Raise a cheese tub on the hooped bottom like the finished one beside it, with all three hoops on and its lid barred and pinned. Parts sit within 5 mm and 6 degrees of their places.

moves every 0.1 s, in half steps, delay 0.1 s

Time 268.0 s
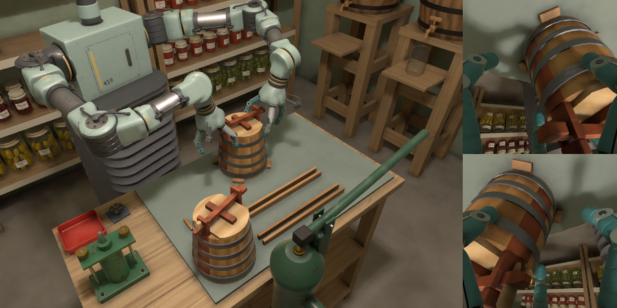C541 R488679471518596521414506550111t500436646i555532647m446533646e420628418 L526679493473596493505494400110t500564646i555469647m446467646e521610564

Lm494507500
R501496504502500499500t500500501 Lm494508500
Rm495492500
R500496503t500501501 L490496497501502502500m494508499
R498496501502500499500 L492496499502502503500
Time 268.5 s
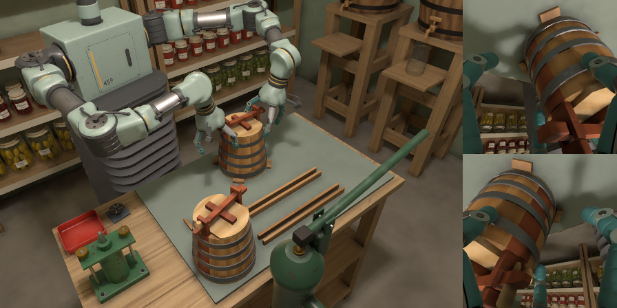C541 R488679471518596521414505550111t500436647i555532647m446532646e419628418 L526679493473596493504494400111t500564647i555469647m446467647e521610564

R498498501m495491500 L492500499m495508499
R498502501503500500500 L492502499t500499500
R498504501t500502500 L492506499
R498506501 L492506499t500498500
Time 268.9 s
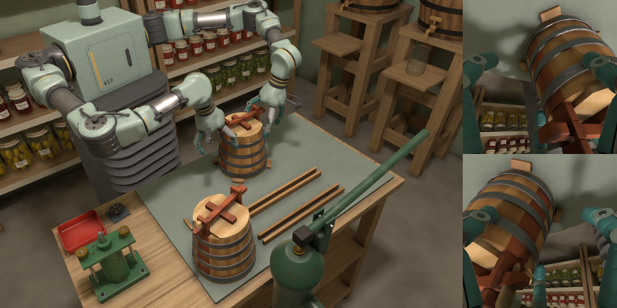C541 R487679470518596522414505550111t500436647i555532647m444532646e419629417 L526679494472596494504495400111t500565647i555469647m445469646e521610564

Rm497492500 L492506499
Lt500497501
Rt500503500 Lm496507500
R498500501m498493500 L494502499
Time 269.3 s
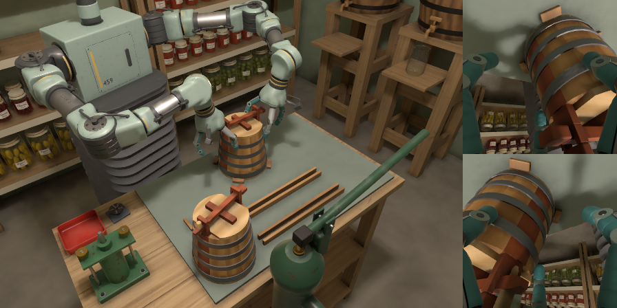C541 R487680470518596522414505550112t500436646i555532647m444531646e419629417 L526680494472596494504495400112t500565647i555469647m445469646e521611563

R486500496 L505502506t500496500
R473500488t500504501 L515502516
R472500487m499493501 L515500516t500496500m498506501
L512498511m499504501
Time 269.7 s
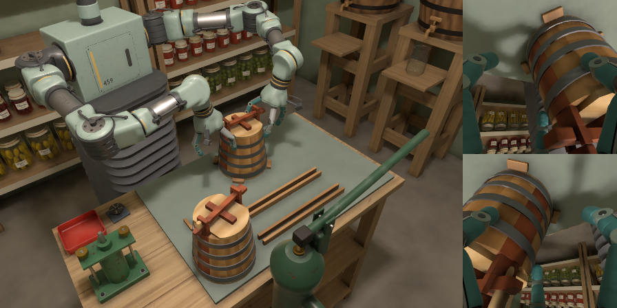C541 R486680470518596522414505550110t500438647i555532647m442527646e418630416 L527680495471596494503495400111t500562647i555469647m441473646e521611564

Rt500499500m503501501 Lt500501500m503498501
Rt500498500m503506500 Lt500502500m504495500
Rm503507500 Lm504494500
hold
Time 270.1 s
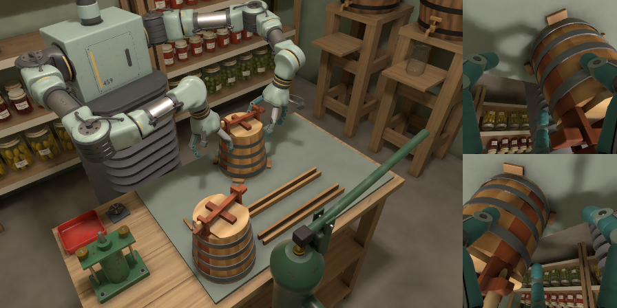C541 R484680469518596522414504551109t500438647i555532647m445529647e416630415 L528680496471596494504495400109t500562647i555469647m444471647e521611564

L497498500
R494504502499502498500 L499504498500502500500
R492512506498508497500 L502512496498506501500
R487528513496514495500 L507528489496514501500
R484544518495522494500 L513542484492522503500
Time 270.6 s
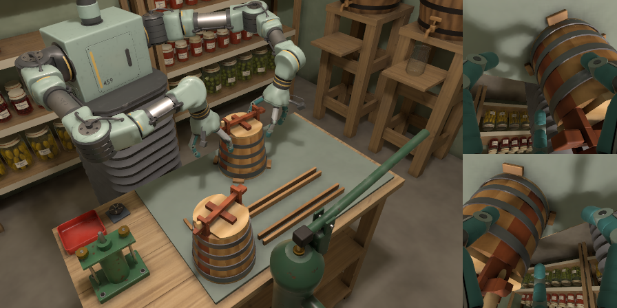C541 R484681469519596521415505552109t500438647i555532647m446531647e416631415 L529681495471596495502495400110t500563647i555469647m445469647e521612563

R479554522494526492500 L517552479490526503500
R477560523494530489500 L518558478491528505500
R476560524494530489500 L518560478490528503500
R476558524496528488500 L517558479490528503500
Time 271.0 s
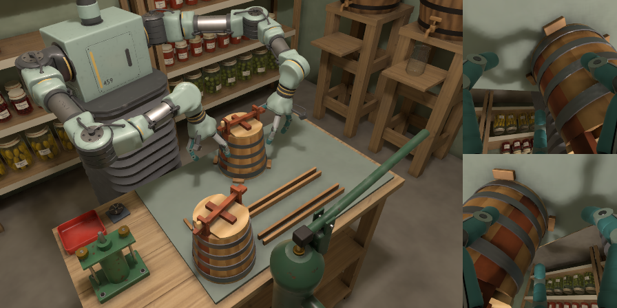C541 R482688471524596516421510561109t500438647i555532647m446531647e415636415 L531688493468595494491491401110t500563647i555469647m445469647e521616559

R479554525497526490500 L515554480490528503500
R480552523497524490500 L514550482491526502500
R484542518498520491500 L512540486493520501500
R486530514499516493500 L507530489494514499500
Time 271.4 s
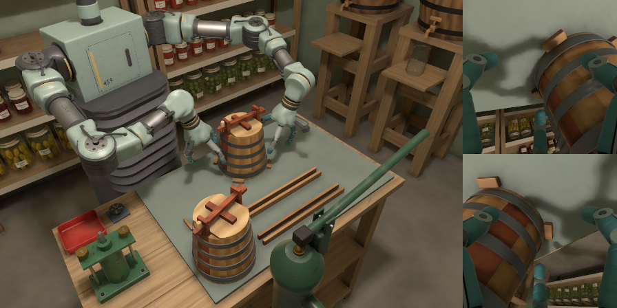C541 R479697475532594510432515572109t500438647i555532647m446531647e414644416 L534697490466594494477486404110t500563647i555469647m445469647e520622552

R489518509499510496500 L505516493496508501500
hold
hold
hold
